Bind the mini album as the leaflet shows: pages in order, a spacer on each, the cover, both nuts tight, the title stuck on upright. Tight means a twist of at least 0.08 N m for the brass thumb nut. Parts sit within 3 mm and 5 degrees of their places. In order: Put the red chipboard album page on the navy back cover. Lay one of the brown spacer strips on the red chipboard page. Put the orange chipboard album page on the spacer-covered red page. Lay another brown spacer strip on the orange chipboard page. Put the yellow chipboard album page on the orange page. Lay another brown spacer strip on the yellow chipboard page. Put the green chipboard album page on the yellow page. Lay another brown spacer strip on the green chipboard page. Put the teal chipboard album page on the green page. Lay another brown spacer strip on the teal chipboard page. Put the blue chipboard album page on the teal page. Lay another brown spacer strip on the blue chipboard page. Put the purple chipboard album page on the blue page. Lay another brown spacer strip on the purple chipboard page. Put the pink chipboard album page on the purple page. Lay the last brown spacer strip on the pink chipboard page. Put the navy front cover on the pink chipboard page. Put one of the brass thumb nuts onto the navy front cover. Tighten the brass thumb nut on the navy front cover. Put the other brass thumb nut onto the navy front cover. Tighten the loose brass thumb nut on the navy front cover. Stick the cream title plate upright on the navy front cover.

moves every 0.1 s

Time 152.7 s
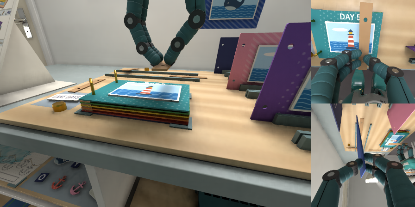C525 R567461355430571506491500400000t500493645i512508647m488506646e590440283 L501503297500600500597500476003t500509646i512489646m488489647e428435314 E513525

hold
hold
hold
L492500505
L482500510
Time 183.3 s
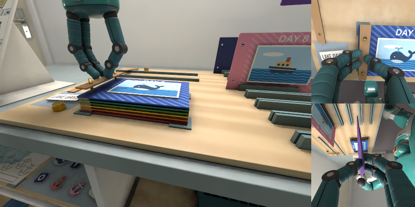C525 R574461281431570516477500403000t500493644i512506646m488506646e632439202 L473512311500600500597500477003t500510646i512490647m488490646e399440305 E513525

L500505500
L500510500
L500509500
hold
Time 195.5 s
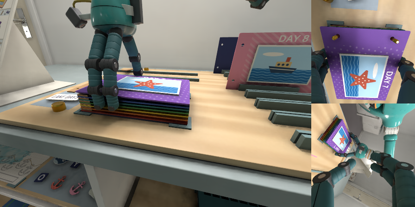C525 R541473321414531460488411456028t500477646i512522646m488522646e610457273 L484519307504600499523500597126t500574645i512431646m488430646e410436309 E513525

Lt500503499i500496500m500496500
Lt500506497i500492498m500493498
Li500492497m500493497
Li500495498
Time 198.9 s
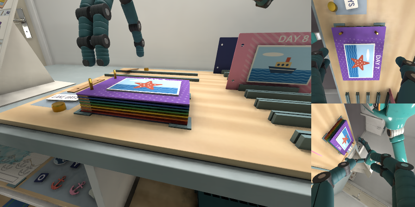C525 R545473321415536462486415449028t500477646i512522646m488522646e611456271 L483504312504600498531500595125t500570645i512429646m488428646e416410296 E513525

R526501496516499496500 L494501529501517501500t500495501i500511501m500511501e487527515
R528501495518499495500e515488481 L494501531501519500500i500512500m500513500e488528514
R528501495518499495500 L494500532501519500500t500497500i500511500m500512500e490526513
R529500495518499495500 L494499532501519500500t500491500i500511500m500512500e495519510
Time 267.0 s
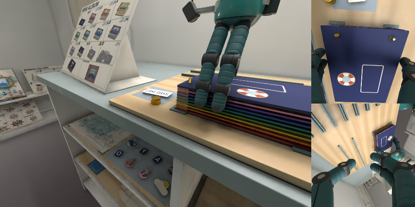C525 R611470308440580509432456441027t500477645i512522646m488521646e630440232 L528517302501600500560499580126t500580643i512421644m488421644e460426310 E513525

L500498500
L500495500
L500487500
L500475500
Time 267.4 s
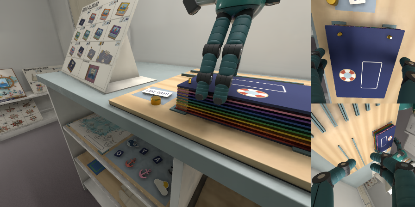C525 R611470308440580509432456441027t500477645i512522646m488521646e630440232 L528513302501600500560499580126t500580643i512421644m488421644e459425309 E513525

L501471500
L500475499
L500484500500500500500
hold
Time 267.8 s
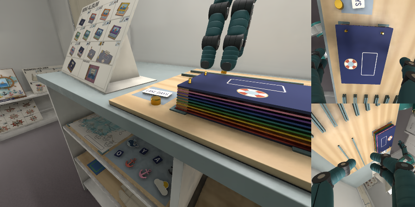C525 R611470308440580509432456441027t500477645i512522646m488521646e630440233 L528504302501600500560499580126t500580643i512421644m488421644e456420307 E513525

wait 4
Lt500499500
Lt500498501i500502501m500502501
Lt500496502i500504502m500504502
Lt500496503i500505503m500505503
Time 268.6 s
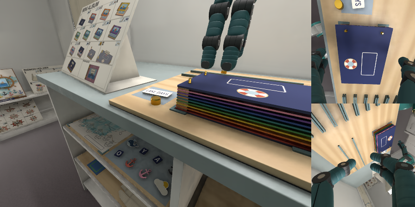C525 R611470308440580509432456441027t500477645i512522646m488521646e630440232 L528504302501600500560499580126t500578644i512423645m488423645e456420307 E513525

hold
Lt500498501m500502501
hold
hold
L493501500500503500500t500496500i500504500m500504500
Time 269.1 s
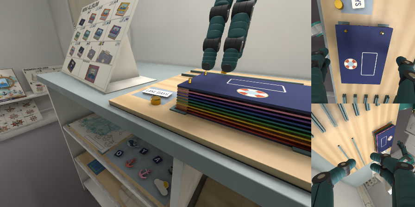C525 R611470308440580509432456441027t500477645i512522646m488521646e630440232 L528504302501600500560499580126t500575646i512426647m488426647e456420307 E513525

L486502500500507500500t500488500i500512500m500512500e487498501
L477504500500512500500i500511500m500512500e479498502
L470505500500516500500t500490499i500511499m500511499
L466506501500517500500t500493500i500511500m500511500
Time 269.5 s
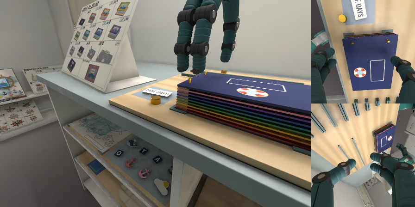C525 R611470308440580509432456441027t500477645i512522646m488521646e630440233 L519506302501600500573499569106t500562646i512439647m488440647e448420308 E513525

L466506501500517501500t500494500i500511500m500512500
L466506500500517501500t500494500i500512500m500512500
L468506500500517501500t500494500i500511498m500512497
L474505500500514501500t500493500i500512493m500512491
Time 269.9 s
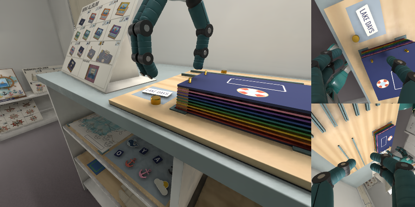C525 R611470308440580509432456441027t500477645i512522646m488521646e630440233 L504508302501600500588499548083t500555646i512454646m488455646e434423310 E513525

L482503500500509501500t500492500i500512487m500513485
L491502500500504500500t500491497i500512486m500511487
Lt500490494i500510491m500510493
Lt500491490i500510496m500509498
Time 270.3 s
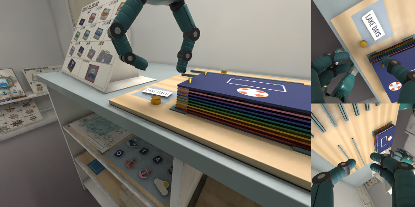C525 R611470308440580509432456441027t500477645i512522646m488521646e630440233 L499509302501600500592499540056t500543643i512470632m488470631e429424310 E513525

Lt500488487i500503499m500506500
Lt500489490i500505500m500504500
Lt500491494i500503500
Lt500494498
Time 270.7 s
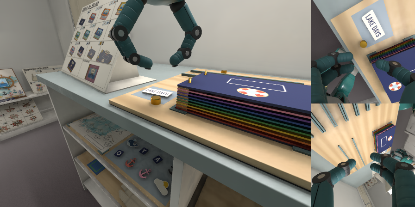C525 R611470308440580509432456441027t500477645i512522646m488521646e630440233 L499509302500600500591500540036t500529630i512476631m488477631e429424310 E513525

Lt500495500
Lt500501502
L500502501t500498500
L499509503500499501500e503500501
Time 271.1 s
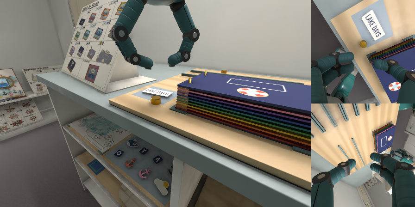C525 R611470308440580509432456441027t500477645i512522646m488521646e630440233 L499509302500600500591500541033t500527631i512477631m488477631e429424310 E513525

L498518505500497501500
L498528507500496500500
L497535508500496500500
L498531505
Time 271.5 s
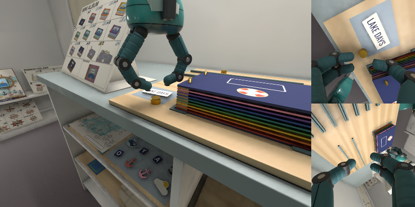C525 R611470308440580509432456441027t500477645i512522646m488521646e630440233 L498521305499600500589501545031t500525630i512477631m488477631e431429312 E513525

L499523502500499500500
R500500500 L500513500
L500507500
hold
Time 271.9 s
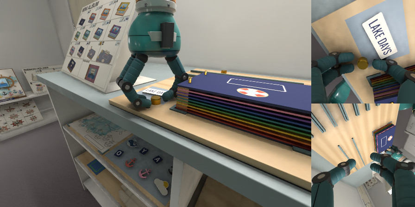C525 R611470309440580509432456441027t500477645i512522646m488521646e630440233 L498527305499600500589501546031t500525630i512477631m488477631e433432314 E513525

hold
Li500501500m500501500
Lt500495500i500505500m500505500
hold
Li500505500m500505500
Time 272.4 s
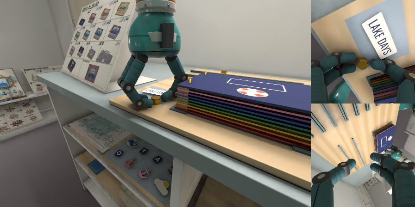C525 R611470309440580509432456441027t500477645i512522646m488521646e630440233 L498527306500600500589500546023t500521629i512481630m488481630e433432314 E513525

Lt500497500i500505500m500505500
Li500505500m500505500
Lt500497500i500505500m500505500
Lt500496500i500505500m500505500
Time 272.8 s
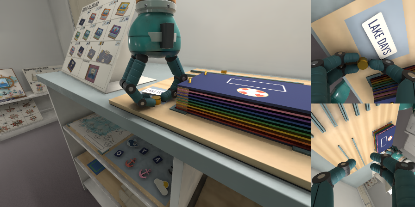C525 R611470309440580509432456441027t500477645i512522646m488521646e630440233 L498527306500600500589500546016t500519629i512486630m488486630e433432314 E513525

Lt500496500i500505500m500505500
Lt500501500i500505500m500500501
Li500505500m500499500
Lt500499500i500500499m500501500
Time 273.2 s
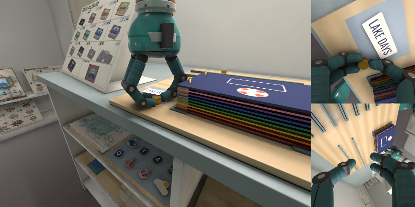C525 R611470309440580509432456441027t500477645i512522646m488521646e630440233 L498527306500600500589500546013t500519629i512491630m488487630e433432314 E513525

Lt500496499i500500499m500502499
L500499500m500503499
L500496500t500496499i500501500
L500485500i500502500e497489495
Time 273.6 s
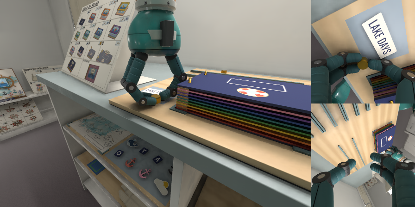C525 R611470309440580509432456441027t500477645i512522646m488521646e630440233 L498526305500600500589501546011t500517629i512489630m488487631e432432314 E513525

L500470500
L501460500500499500500t500498499
L502456500500498500500
L507466502500493500500
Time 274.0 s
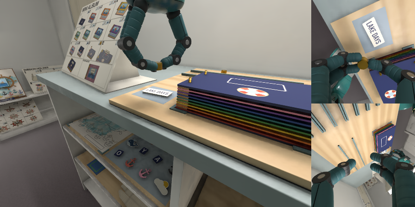C525 R611470309440580509432456441027t500477645i512522646m488521646e630440233 L499509306500600500588500548011t500517629i512490631m488487631e429424310 E513525

L513483505500487500500
L518496506500483500500e519495500
L519501507500482500500e521495500
L519502507500481500500
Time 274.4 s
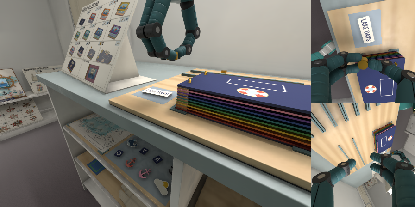C525 R611470309440580509432456441027t500477645i512522646m488521646e630440233 L506507308500600500573500569011t500517629i512490631m488487631e435422309 E513525

L518503507500480500500
L519503508500481500500
L519503507500481500500
L519502507500481500500
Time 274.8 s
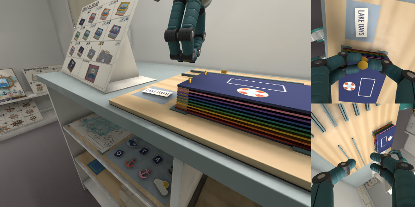C525 R611470309440580509432456441027t500477645i512522646m488521646e630440233 L515508311499600500550501587011t500517629i512490631m488487631e444422310 E513525

L519502507500481500500
L519503507500481499500
L519503507501481499500
L519502507501481500500
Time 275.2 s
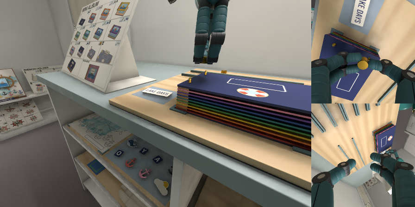C525 R611470309440580509432456441027t500477645i512522646m488521646e630440233 L523510314500600500523500597011t500517629i512490631m488487631e452423310 E513525

L519502507500481500500
L516502506500483500500e518500496
L512502505500488500500
L507500503500493500500
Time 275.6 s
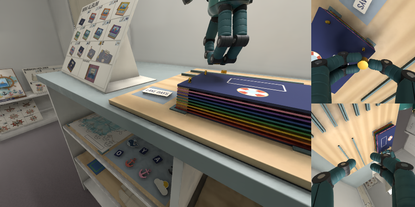C525 R611470309440580509432456441027t500477645i512522646m488521646e630440233 L529510317499600500501500600011t500517629i512490631m488487631e460423308 E513525

L503500501
hold
hold
L494503499500500499500
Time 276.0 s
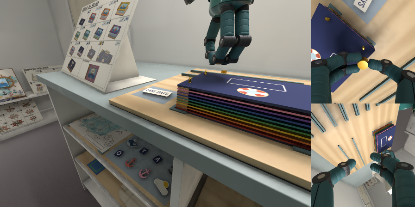C525 R611470309440580509432456441027t500477645i512522646m488521646e630440233 L530510317500600500500500600011t500517629i512490631m488487631e460424308 E513525

L489505500
L488505500
L490505500
L494504500
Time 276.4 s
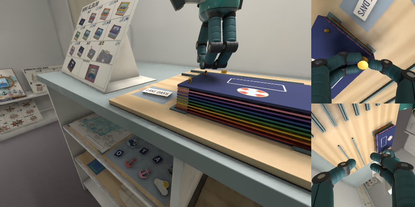C525 R611470309440580509432456441027t500477645i512522646m488521646e630440233 L525513317500600500500500600011t500517629i512490631m488487631e456423309 E513525

L498503500
L500503500
L501504500
L501504500t500498500i500502498
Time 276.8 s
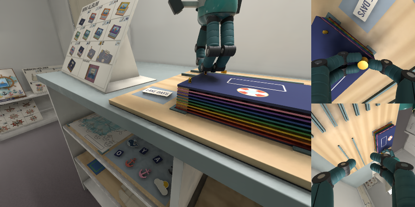C525 R611470309440580509432456441027t500477645i512522646m488521646e630440233 L525514317500600500499500600011t500517629i512490631m488487631e456424309 E513525

L500504500
L500503500
L500502500
hold
hold
Lt500497499m500503499
L500501500t500497498i500502499
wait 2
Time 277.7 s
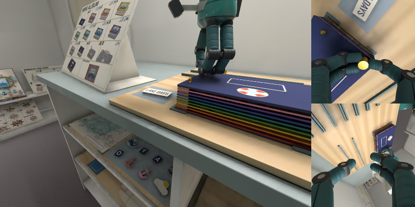C525 R611470309440580509432456441027t500477645i512522646m488521646e630440233 L525515317500600500499500600011t500517629i512490630m488488630e457425310 E513525

L500501500501522500500
L500502501501545500500t500495498i500504499m500505498
L499502501500554500500t500492496i500506497m500507497e495512507
L500502501500555500500
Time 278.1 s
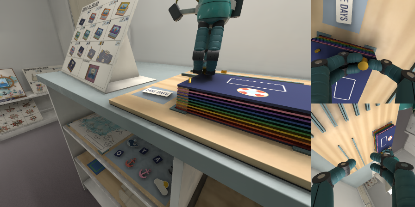C525 R611470309440580509432456441027t500477645i512522646m488521646e630440233 L525515317500600500550500587009t500516629i512491629m488489630e455428312 E513525

L500501500501555500500t500492497
L500500500501555500500i500505498
L499501500501555500500e497509504
L500501501500554500500
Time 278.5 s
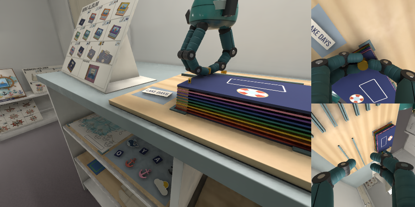C525 R611470309440580509432456441027t500477645i512522646m488521646e630440233 L525516317501600500597499522008t500516629i512492629m488489630e453433314 E513525

L500501501500554501500
L500501501501555500500
L500501500501555500500e497508503
L499500500500555500500
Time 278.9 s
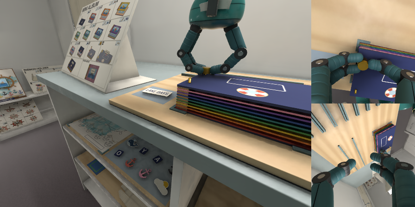C525 R611470309440580509432456441027t500477645i512522646m488521646e630440233 L525515317500600500583500444008t500516629i512492630m488489630e452437316 E513525

L499500501500555500500
L499500501500555500500e498506502
L500500500501554500500
L500500500501554500500
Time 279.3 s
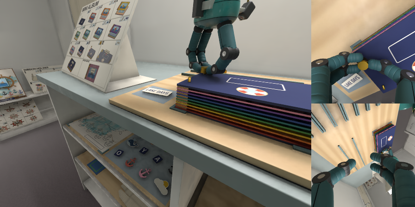C525 R611470309440580509432456441027t500477645i512522646m488521646e630440233 L525515317500600500516500401008t500516629i512492630m488489630e451440317 E513525

L500500500500555500500
L500500500500555500500
L500500500500555500500e499504501
L500500500500555500500
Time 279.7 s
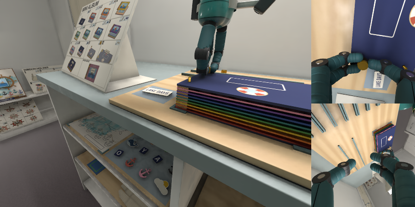C525 R611469309440580509432456441027t500477645i512522646m488521646e630440233 L525515317500600500439500421008t500516629i512492630m488489630e451444318 E513525

L500500500500555500500
L500500501500551500500
L500501500500532500500
hold
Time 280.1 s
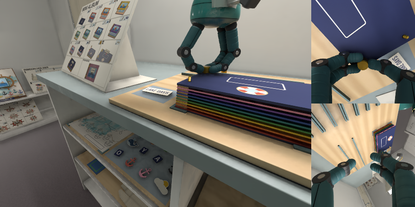C525 R611469309440580509432456441027t500477645i512522646m488521646e630440233 L525515317500600500403500477008t500516629i512492630m488489630e450447319 E513525

hold
L500500500500500500500
Lt500494497i500503498m500505498
Lt500498499i500501499m500502499
Lt500501500i500499500m500499500
Lt500502500i500498500m500498500
Lt500503500i500497500m500497500
L500501500t500504500i500496500m500496500
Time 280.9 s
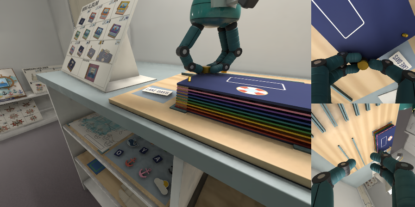C525 R611469309440580509432456441027t500477645i512522646m488521646e630440233 L525515317501600500402501478014t500519630i512489630m488486631e450446319 E513525

Lt500504500i500491500m500494500
Lt500501500i500493500m500496500
Lt500499500i500496500
hold
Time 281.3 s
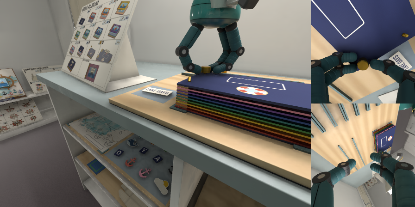C525 R611469309440580509432456441027t500477645i512522646m488521646e630440233 L525515317501600500402501478021t500520630i512482630m488482631e450447319 E513525

L500500500500496500500
L500499500500477500500e500495499
L500499501500457500500
L500499501500448500500e503492498
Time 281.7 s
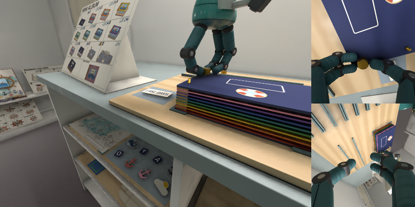C525 R611470309440580509432456441027t500477645i512522646m488521646e630440233 L525516317500600500420500440021t500520630i512482630m488482631e450446318 E513525

L500499501500446500500
L500498501500445500500
L500499500499445499500e500492498
L500499500500446499500
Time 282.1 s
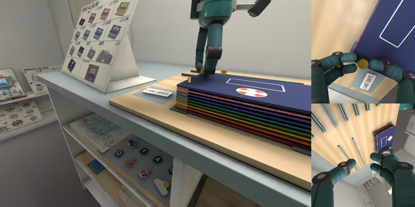C525 R611470309440580509432456441027t500477645i512522646m488521646e630440233 L525515317501600500489500401021t500520630i512482630m488482631e451442317 E513525

L500499500500446500500
L500500500499445500500e501490497
L500500500500445500500
L500500500500445500500
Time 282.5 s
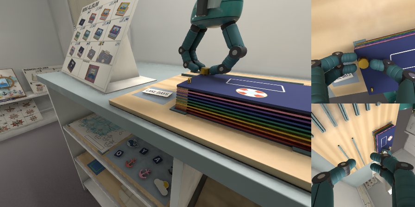C525 R611470309440580509432456441027t500477645i512522646m488521646e630440233 L525515317500600500565500424021t500520630i512482630m488482631e451439316 E513525

L500500500500446500500
L499500500500445500500e501489496
L500500499500445499500
L501500499499446499500
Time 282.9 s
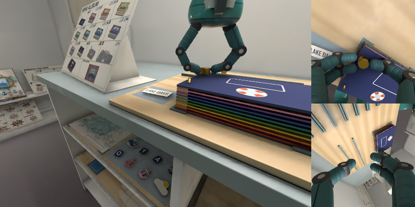C525 R611470309440580509432456441027t500477645i512522646m488521646e630440233 L525515317501600501600499496021t500520630i512482630m488482631e452435315 E513525

L500500500499446500500e505489495
L500500500499445500500
L501499500500445500500
L500499500500446500500
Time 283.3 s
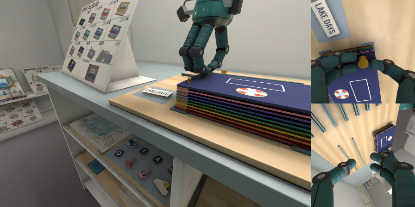C525 R611470309440580509432456441027t500477645i512522646m488521646e630440233 L525515317500600500571500570021t500520630i512482630m488482631e454430313 E513525

L500499500500446500500
L500500500499445500500e506487493
L501500499499446500500
L501500500500446500500
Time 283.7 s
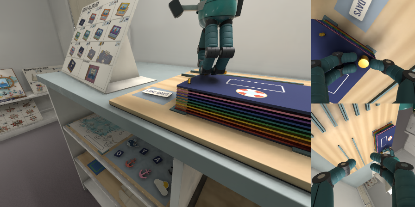C525 R611470309440580509432456441027t500477645i512522646m488521646e630440233 L525515317500600500498500600021t500520630i512482630m488482631e457425310 E513525

L500500500500445500500
L500499500499445499500e508486490
L501500500499446499500
L501500500500446500500e505494495
